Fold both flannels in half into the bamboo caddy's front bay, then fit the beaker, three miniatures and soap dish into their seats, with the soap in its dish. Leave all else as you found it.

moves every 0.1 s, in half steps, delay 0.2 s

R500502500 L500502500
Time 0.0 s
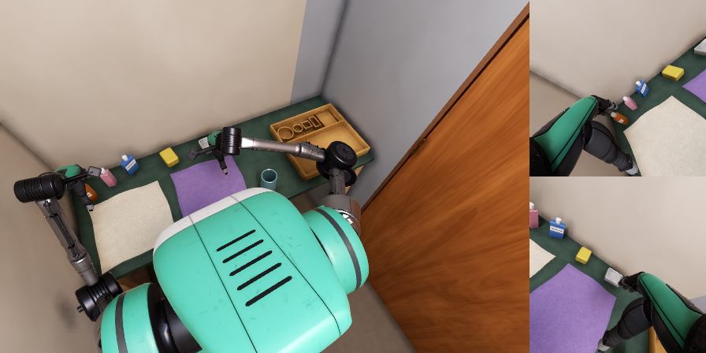C558 R467687386500600500456500590096t515488623i521606624m504606625r487607622l472604602e559669372 L376681349500600501544501410096t515512623i521394624m504394625r487393622l472396602e398703281

hold
Li501500500r500511501l500502501
Li502500500m501500500r500542494l502524507
Li502500500m502500500r502564467l506554496
Lr503551448l507561468
Ll504538454
Lr501504479l502512463
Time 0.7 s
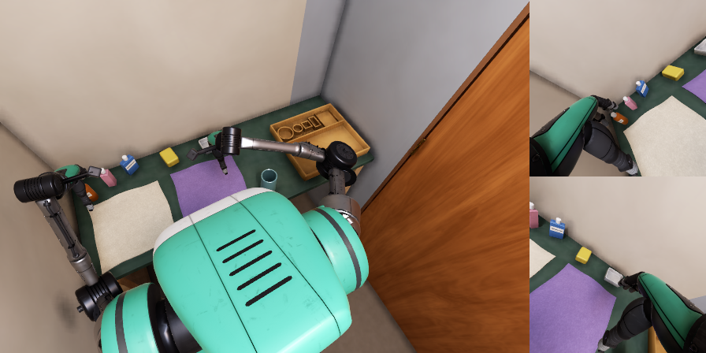C558 R467687386500600500456500590096t515488623i521606624m504606625r487607622l472604602e559669372 L376681349500600501544501410096t515512623i523395624m505394625r488450603l476437606e398703281

Ll500500483
Lr500500495l501500494
hold
Ri501500500r500489501l500498501
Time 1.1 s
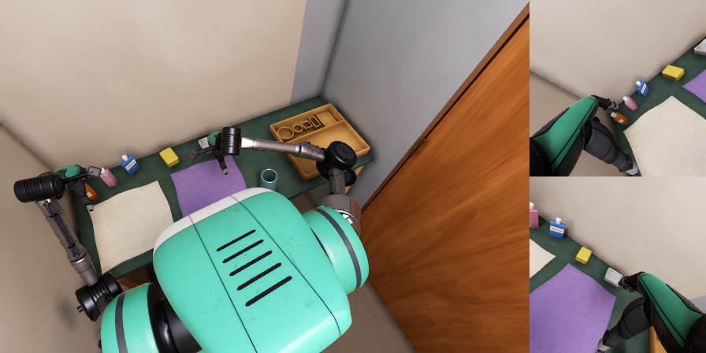C558 R467687386500600500456500590096t515488623i521606624m504606625r487607622l472604602e559669372 L376681349500600501544501410096t515512623i523394624m506394625r490461570l479462561e398703281

Ri502500500m501500500r500458494l502476507
Rm502500500r502437467l506446496
Rm502500500r503449447l507439468
Ri501500500r502476456l505461455
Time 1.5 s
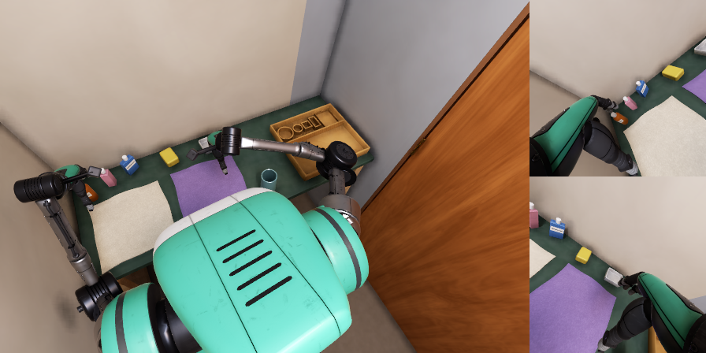C558 R467687386500600500456500590096t515488623i522605624m504606625r487578620l473590608e559669372 L376681349500600501544501410096t515512623i523394624m506394625r490460567l479461559e398703281

Rr501496479l501489465
Rl500501483
Rr500500498
R500494498r500501496l501500497e502482500 L500494498e496488498
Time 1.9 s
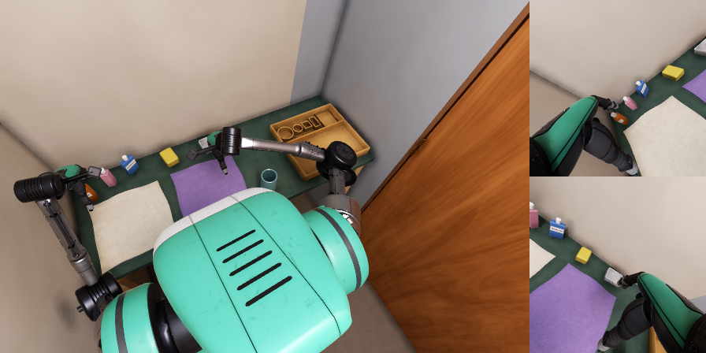C558 R467687386500600500456500590096t515488623i524605624m506606625r490539570l478539564e559669372 L376681349500600501544501410096t515512623i523394624m506394625r490460567l479461559e398703281

R502478498e508452498 L502478498e492470490
R502458498502500500500r500500498e512428494 L502460498502500500500e490450484
R502452498r500500499e510422492 L502452496e490440482
R500458498e508430490 L500458498500500500500e492442482
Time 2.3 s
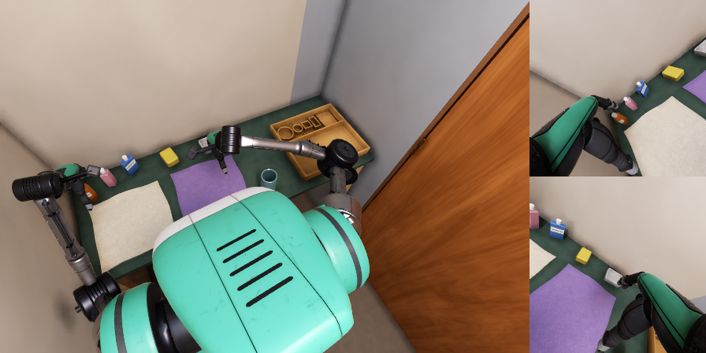C558 R467684386500600500456500590096t515488623i524605624m506606625r490540567l479539560e560660372 L376677349500600501544501410096t515512623i523394624m506394625r490460567l479461559e397698279

R500470502e508442490 L498472500e494450482
Re506462494 L498490502e494468484
R500502502498500500500 Le494486492
L500506502
